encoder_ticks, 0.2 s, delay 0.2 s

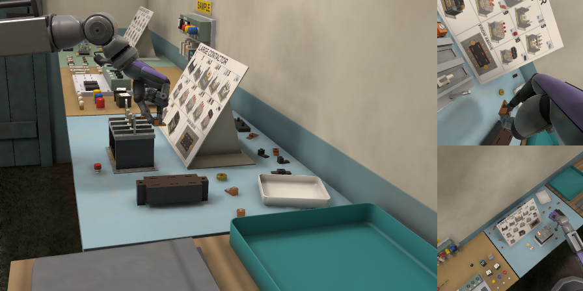R joints -7 98 123 -1 -58 -34, 762 83 155, 17 -33 -93, 83 55 -4, 0, tips 15 39 122, 16 61 122, 7 32 71, -8 29 65, -17 30 57. Torso joints 618. Base. Camera 987 -987 479, -6 94 -34, 99 8 5
1967,3163,123,2042,1387,1665,0,15,39,122,16,61,122,7,32,71,-8,29,65,-17,30,57,618,0,0,2048

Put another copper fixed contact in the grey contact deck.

1882,3216,68,1947,1282,1853,0,17,54,115,18,46,118,7,32,71,-8,29,63,-16,31,58,618,0,0,2048
